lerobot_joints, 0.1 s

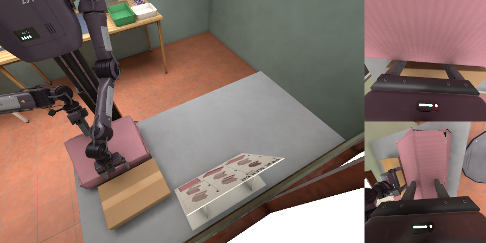R joints 40 39 -103 120 -15 -80 26, 308 -58 184, 50 0 -87, -87 2 -50, 49. L joints 26 -10 -32 44 -6 -65 37, 524 -10 65, 11 0 -99, 2 100 0, 100. Torso joints 945. Base. Camera 929 185 885, -51 24 -83, 47 88 -4
{"right_j1.pos": 40.5, "right_j2.pos": 38.6, "right_j3.pos": -102.6, "right_j4.pos": 119.6, "right_j5.pos": -15.1, "right_j6.pos": -79.8, "right_j7.pos": 25.7, "right_grip.pos": 44, "left_j1.pos": 26.2, "left_j2.pos": -9.7, "left_j3.pos": -31.7, "left_j4.pos": 43.8, "left_j5.pos": -5.9, "left_j6.pos": -65.5, "left_j7.pos": 37.3, "left_grip.pos": 90, "t1.pos": 945.1, "forward.pos": 0.0, "left.pos": 0.0, "turn_left.pos": 0.0}

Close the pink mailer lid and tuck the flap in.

{"right_j1.pos": 51.1, "right_j2.pos": 33.5, "right_j3.pos": -117.4, "right_j4.pos": 117.4, "right_j5.pos": -9.4, "right_j6.pos": -80.4, "right_j7.pos": 32.7, "right_grip.pos": 44, "left_j1.pos": 26.1, "left_j2.pos": -9.6, "left_j3.pos": -31.6, "left_j4.pos": 43.9, "left_j5.pos": -6.0, "left_j6.pos": -65.6, "left_j7.pos": 37.3, "left_grip.pos": 90, "t1.pos": 945.0, "forward.pos": 0.0, "left.pos": 0.1, "turn_left.pos": 0.0}
